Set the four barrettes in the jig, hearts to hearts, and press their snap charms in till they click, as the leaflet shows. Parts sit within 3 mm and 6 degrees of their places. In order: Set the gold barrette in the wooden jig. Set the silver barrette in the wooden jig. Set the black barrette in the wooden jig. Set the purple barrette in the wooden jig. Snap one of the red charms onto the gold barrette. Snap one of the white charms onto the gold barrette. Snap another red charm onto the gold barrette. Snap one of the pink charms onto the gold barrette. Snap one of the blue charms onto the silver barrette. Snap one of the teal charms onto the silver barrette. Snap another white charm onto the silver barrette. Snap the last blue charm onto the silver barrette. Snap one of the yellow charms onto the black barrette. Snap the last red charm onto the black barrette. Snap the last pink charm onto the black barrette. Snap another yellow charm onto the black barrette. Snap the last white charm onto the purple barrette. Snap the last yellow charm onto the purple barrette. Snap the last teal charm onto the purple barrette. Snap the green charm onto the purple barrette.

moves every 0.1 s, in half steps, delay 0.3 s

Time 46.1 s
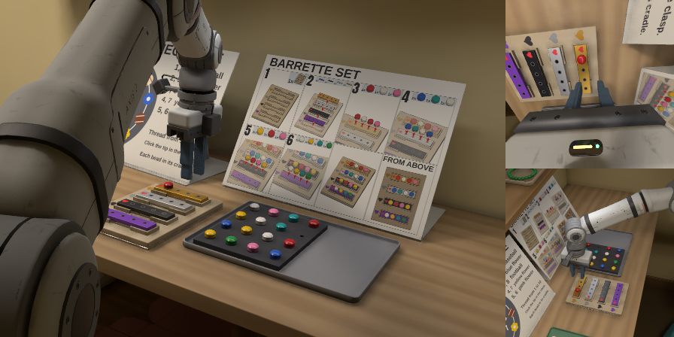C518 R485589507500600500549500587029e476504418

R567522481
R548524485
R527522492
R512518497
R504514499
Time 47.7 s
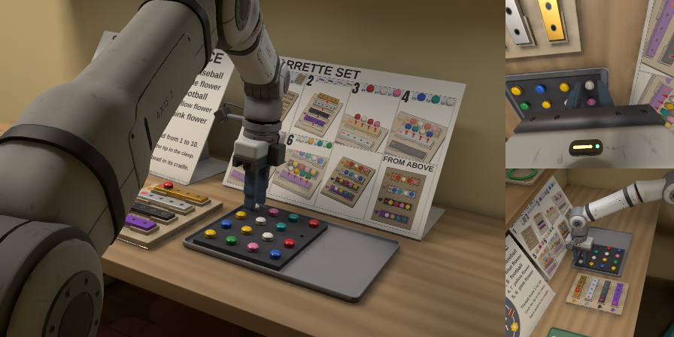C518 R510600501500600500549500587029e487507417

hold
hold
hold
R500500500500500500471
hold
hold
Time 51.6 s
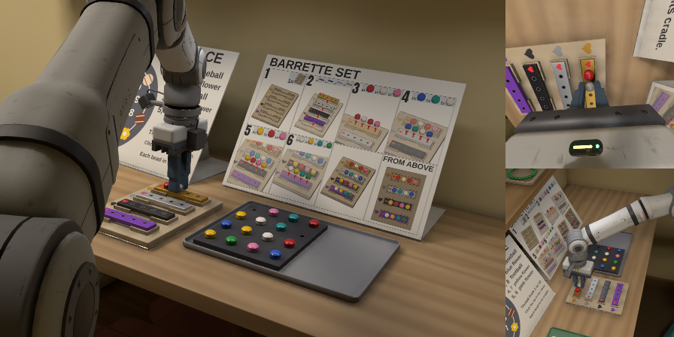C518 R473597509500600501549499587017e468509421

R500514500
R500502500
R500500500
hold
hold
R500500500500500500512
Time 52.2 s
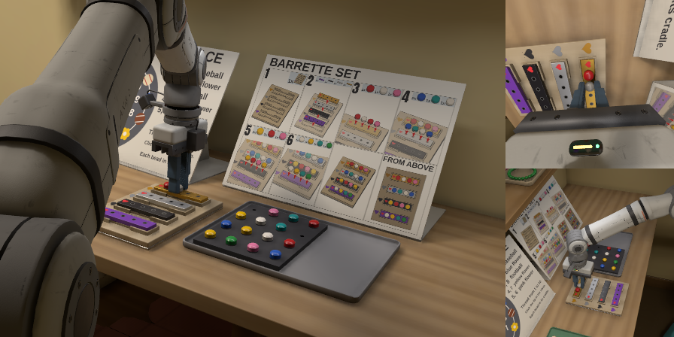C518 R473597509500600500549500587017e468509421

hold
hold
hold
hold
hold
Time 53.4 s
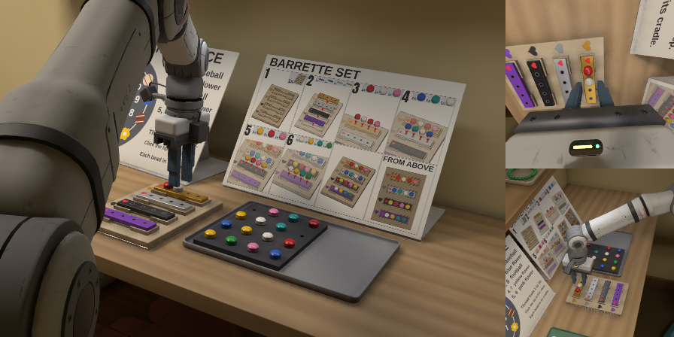C518 R478591507500600500549500587029e470505419

R600492463
R600496463
R600498463
R600500461
R600502461
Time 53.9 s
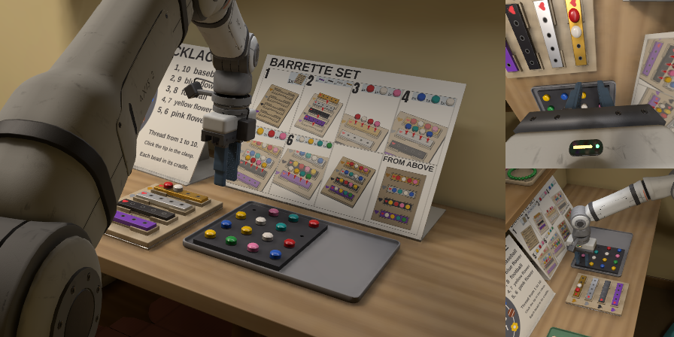C518 R501588499500600500549500587029e482498413

R596506464
R591512467
R576520472
R557522479
R536524486
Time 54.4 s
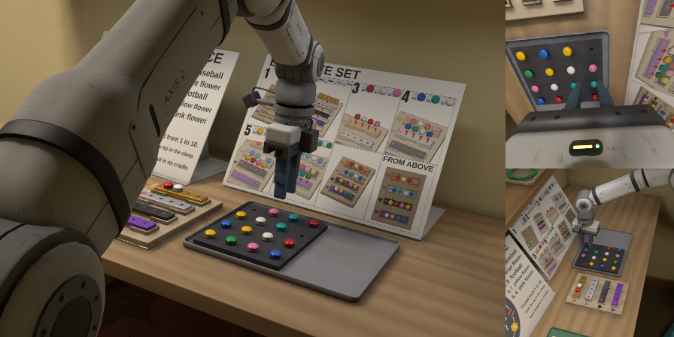C518 R529590489500600500549500587029e495497409

R519522492
R507516496
R502510500
hold
R498502500
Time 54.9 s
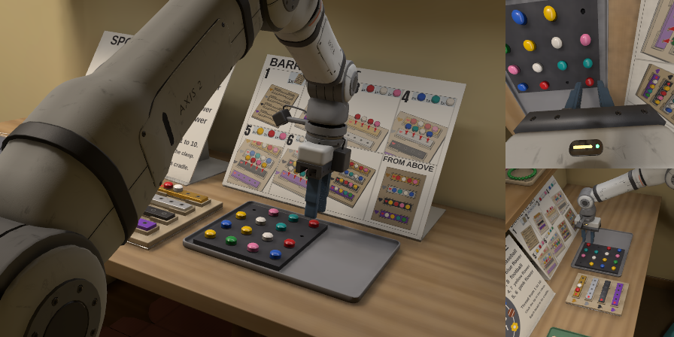C518 R536595486500600500549500587029e500500409

hold
hold
hold
R500512498
R498522498
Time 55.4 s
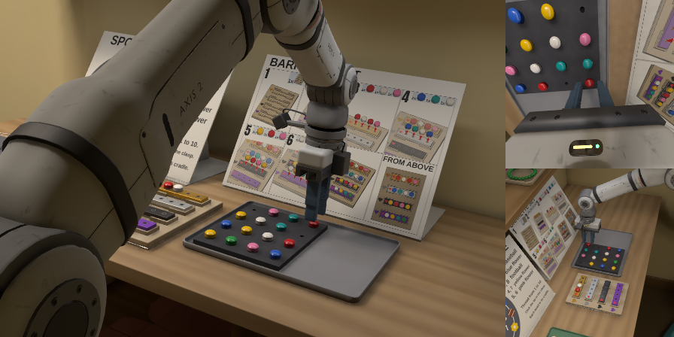C518 R536596486500600500549500587029e500500409

R498522500
R500514500
hold
R500500500
hold
hold
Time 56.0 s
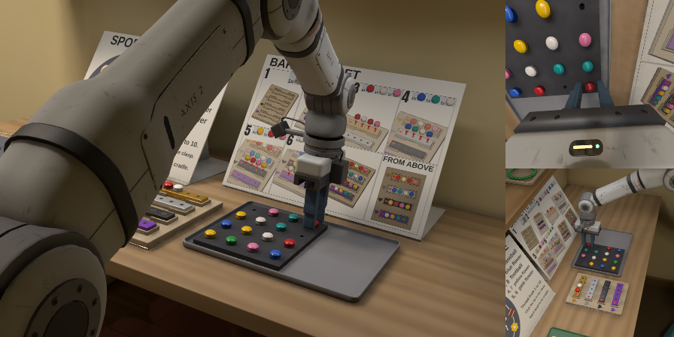C518 R536600486500600500549500587029e500502410

R500500500500500500471
hold
hold
hold
R500496500
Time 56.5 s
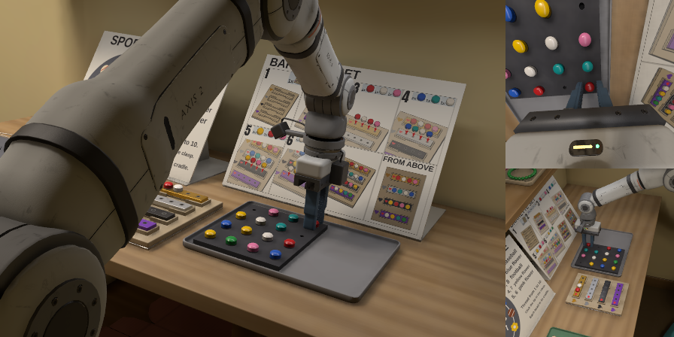C518 R536600486500600500549500587018e500502410

R500488500
R496476501
R479460507
R456452514
R434458523
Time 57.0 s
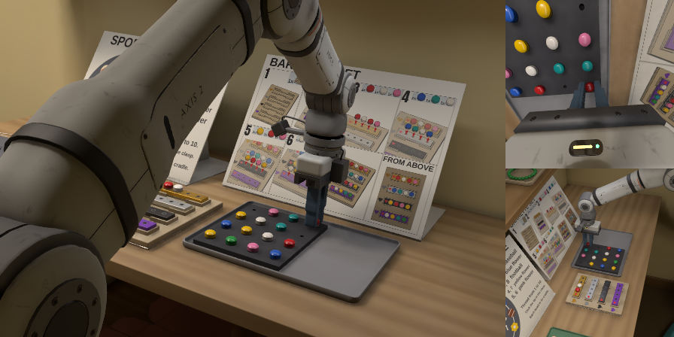C518 R536598486500600500549500587017e500501409

R418470529
R411482533
R409488531
R409494531
R407498534
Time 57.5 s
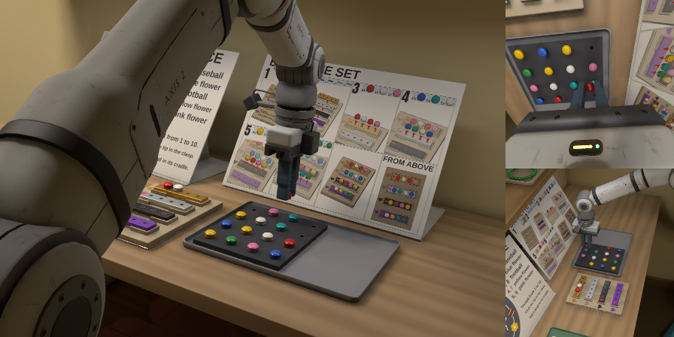C518 R518589492500600500549500587017e490496410

R407502534
R409500533
R414500530
R422500528
R437506522
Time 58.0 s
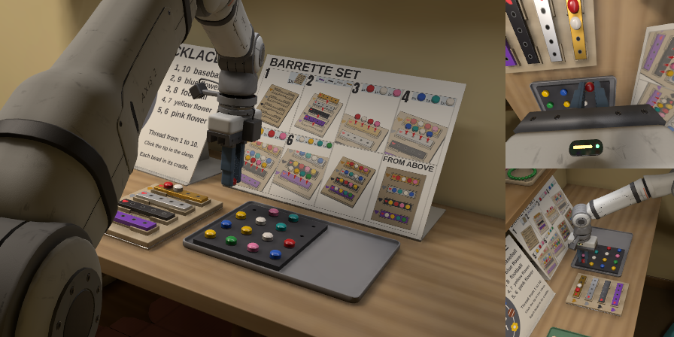C518 R494588501500600500549500587017e478499414

R456510514
R477514507
R489516505
R496514501
R498508500
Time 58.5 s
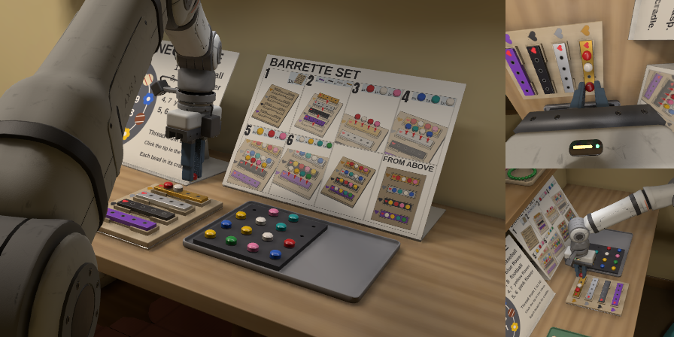C518 R479590506500600500549500587017e471503418

R500502500
hold
hold
R500510498
R500518498
R500520500
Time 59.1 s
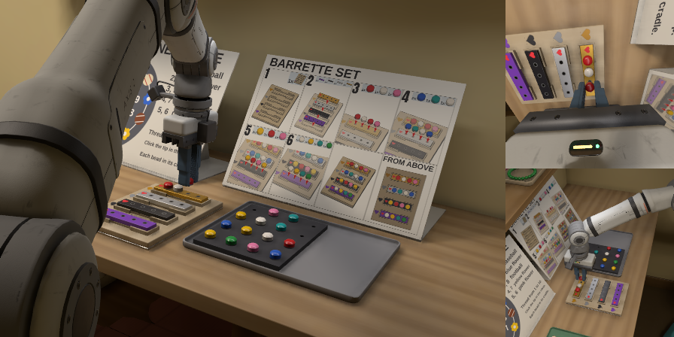C518 R478592506500600500549500587017e471504418

R500516500
R500516500
R500518500
R500522500
R500528500
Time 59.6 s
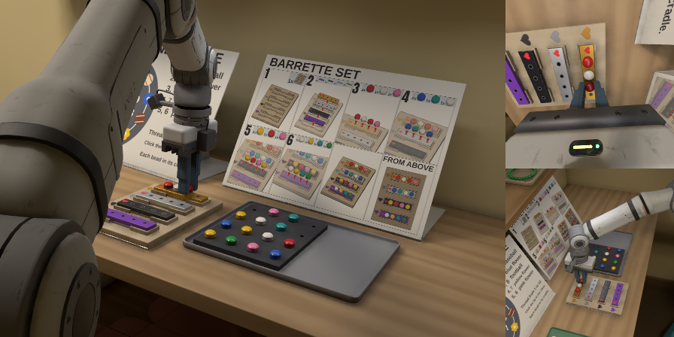C518 R478596506500600500549500587017e471505419

hold
R500524500
R500514500
R500502500
R500500500
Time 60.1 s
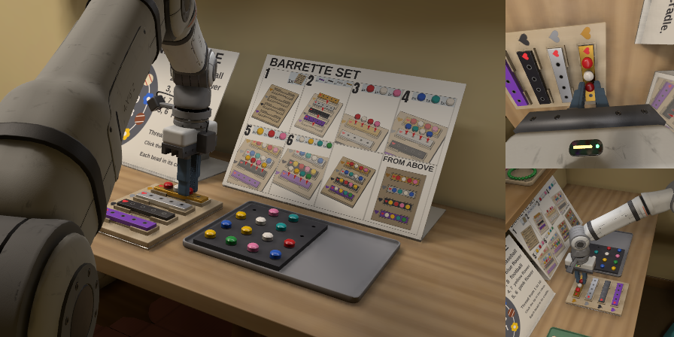C518 R478597506500600501549499587017e471506419

R500498500
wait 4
R498498500
hold
R500498500
hold
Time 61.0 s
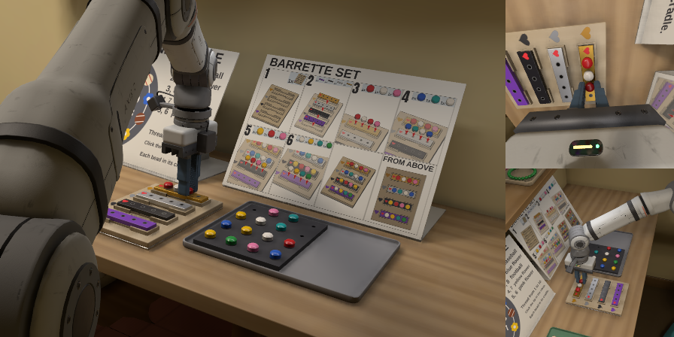C518 R478597506500600500549500587017e471505419

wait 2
R500500500500500500512
hold
R500502500
R500498500
R500486500
R504472499
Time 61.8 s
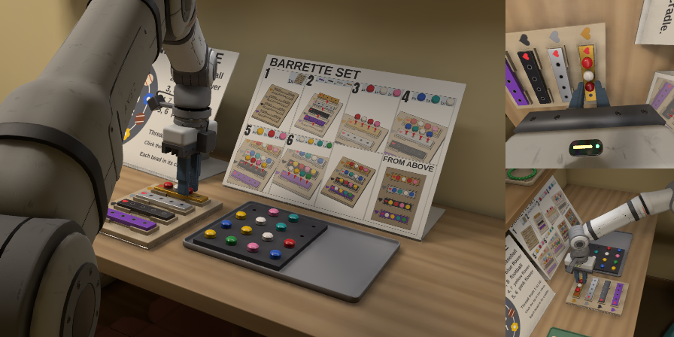C518 R478597506500600500549500587028e471506419

R521466493
R544470486
R569478480
R587484476
R597492474
